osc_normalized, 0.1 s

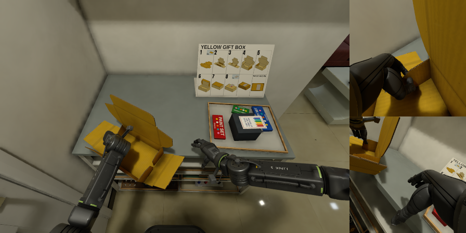R 424 -99 828, 21 34 -92, 87 37 33, 81, tips 12 -11 103, 18 88 104, 4 90 105, -10 90 102, -23 86 87. L 529 275 798, 46 -9 -88, -37 -92 -10, 0, tips 17 -31 90, 16 -42 91, 6 -37 54, -8 -34 49, -18 -34 44. Base. Camera 127 0 1455, 63 0 -78, 0 -100 0

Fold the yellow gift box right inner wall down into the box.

[0.000, 0.000, 0.000, 0.000, 0.000, 0.000, -1.00, 0.000, 0.000, 0.000, 0.000, 0.000, 0.000, 0.000, 0.000, 0.000, 0.000, 0.000, 0.000, 0.000, 0.000, 0.000, 0.000, 0.000, 0.000, 0.000, 0.000, 0.000, 0.99, 0.000, 0.000, 0.000, 0.000, 0.000, 0.000, 0.000, -0.003, -0.006, 0.000, 0.000, 0.000, 0.000, 0.000, 0.000, 0.000, 0.000, 0.000]
